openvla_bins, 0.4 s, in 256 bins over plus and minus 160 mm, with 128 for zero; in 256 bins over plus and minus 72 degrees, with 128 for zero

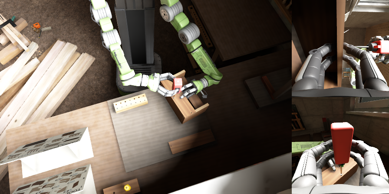R 155 -57 1192, 98 17 9, -12 92 -38, 35, tips 19 -23 145, 18 28 147, -18 28 146, -18 -23 145. L 203 -9 1351, -87 46 -18, -2 -39 -92, 6, tips 18 10 147, 18 -12 146, -18 -12 146, -18 10 146. Base. Camera 2208, -2 -38 -92

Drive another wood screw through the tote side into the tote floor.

128 128 128 128 128 128 41 128 128 128 128 128 128 128 128 128 128 128 128 128 128 128 128 129 128 0 128 128 128 128 128 128 128 128 128 128 128 128 128 128 128
